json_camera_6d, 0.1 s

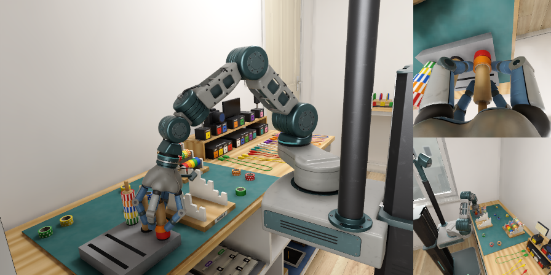R -141 232 780, -21 98 5, -11 3 -99, 40, tips 0 -36 157, 37 0 156, 0 24 153, -25 0 154. Base. Camera 1294, -7 -96 -26
{"arm": {"position": [-0.141, 0.232, 0.780], "rotation": [0.972, 0.210, -0.106, -0.114, 0.027, -0.993], "gripper": 0.040, "thumb": [0.000, -0.036, 0.157], "index": [0.037, 0.000, 0.156], "middle": [0.000, 0.024, 0.153], "ring": [-0.025, 0.000, 0.154]}, "base": [0.000, 0.000, 0.000]}

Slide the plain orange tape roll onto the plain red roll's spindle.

{"arm": {"position": [-0.141, 0.231, 0.780], "rotation": [0.972, 0.210, -0.106, -0.114, 0.027, -0.993], "gripper": 0.040, "thumb": [0.000, -0.036, 0.157], "index": [0.039, 0.000, 0.157], "middle": [0.000, 0.024, 0.153], "ring": [-0.025, 0.000, 0.154]}, "base": [0.000, 0.000, 0.000]}
